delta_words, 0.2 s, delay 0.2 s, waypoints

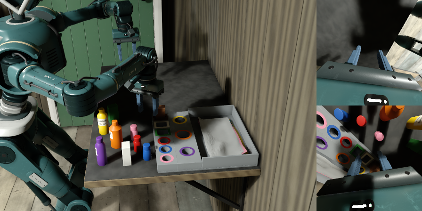R -57 669 1130, 0 100 0, -89 0 46, 49. L -151 602 1475, 0 100 0, -99 0 -15, 49. Base. Camera 1608, -2 50 87, 100 3 0

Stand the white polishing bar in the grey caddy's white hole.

R left 23 up 5 near 46 cw 17 L right 0 tipright 1 B500500500
